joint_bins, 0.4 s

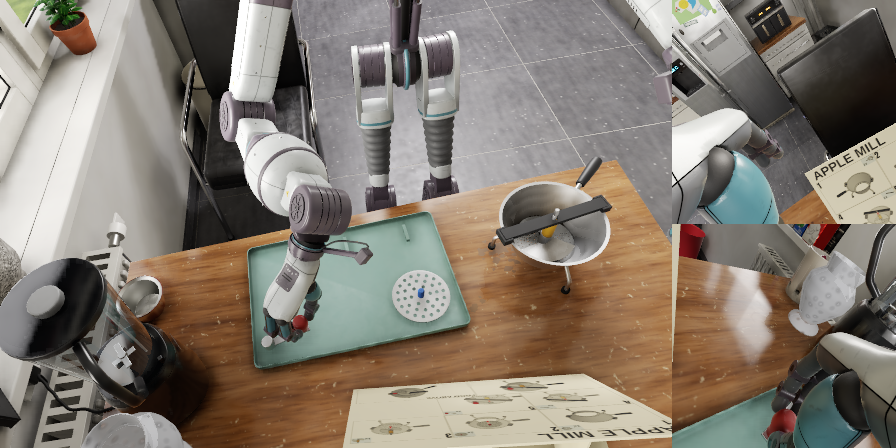R joints 16 25 -17 111 -8 -96 67, 587 -316 831, 0 -1 -100, 64 -77 0, 19, tips 22 39 152, 34 78 154, 8 79 154. L joints 62 29 -31 100 33 -98 33, 770 183 1175, 0 0 -100, -100 0 0, 119, tips 22 14 152, 30 -130 154, 6 -130 154. Torso joints 560. Camera 962 -180 1645, -59 -5 -81, 8 99 -12

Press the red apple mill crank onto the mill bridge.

115 149 124 145 155 158 100 10 128 128 128 128 128 128 128 127 128 129 128 128 129 128 127 128 255 128 128 128 128 128 128 128 128 128 127
